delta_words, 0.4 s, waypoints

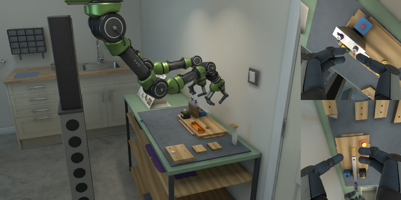R 370 553 1434, 0 100 0, -96 0 -27, 32, tips 0 -25 129, 12 24 130, -12 24 130. L 295 582 1689, -18 97 19, 71 26 -65, 23, tips 0 20 130, 12 -19 131, -12 -19 131. Base. Camera 778, -1 34 94, 100 3 0

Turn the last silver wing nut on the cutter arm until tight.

R right 0 open 1t500500500i500500500m500500500 L left 2 down 35 near 6 tipnear 2 ccw 3 open 1t500500500i500500500m500499500 B500500500
